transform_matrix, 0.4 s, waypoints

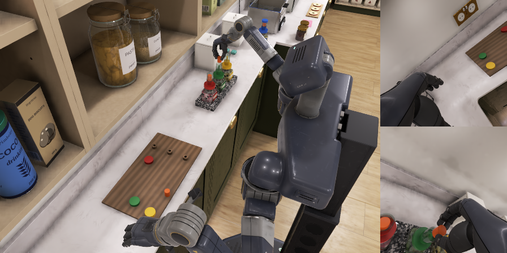R 519 -573 231, 0 0 -100, 95 -32 0, 14, tips 15 32 124, 24 61 125, 6 61 125, -10 42 56, -22 41 51. L 299 457 259, 0 0 -100, -100 0 0, 96, tips 15 12 123, 21 -106 124, 4 -106 125, -13 -107 122, -28 -104 102. Base. Camera 37 760 1047, 32 -66 -68, -90 -44 0
right matrix: 0.321 0.947 -0.004 0.519 0.947 -0.321 -0.002 -0.573 -0.003 -0.003 -1.000 0.231; gripper: 0.014; thumb: 0.015 0.032 0.124; index: 0.024 0.061 0.125; middle: 0.006 0.061 0.125; ring: -0.010 0.042 0.056; little: -0.022 0.041 0.051
left matrix: 0.000 -1.000 -0.003 0.299 -1.000 0.000 0.000 0.457 0.000 0.003 -1.000 0.259; gripper: 0.096; thumb: 0.015 0.012 0.123; index: 0.021 -0.106 0.124; middle: 0.004 -0.106 0.125; ring: -0.013 -0.107 0.122; little: -0.028 -0.104 0.102
base: 0.000 0.000 0.000

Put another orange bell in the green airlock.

right matrix: 0.321 0.947 0.003 0.520 0.947 -0.321 0.002 -0.572 0.003 0.002 -1.000 0.211; gripper: 0.000; thumb: 0.016 0.043 0.121; index: 0.023 0.055 0.123; middle: 0.006 0.056 0.123; ring: -0.010 0.043 0.056; little: -0.022 0.041 0.052
left matrix: 0.000 -1.000 -0.004 0.299 -1.000 0.000 -0.001 0.457 0.001 0.004 -1.000 0.259
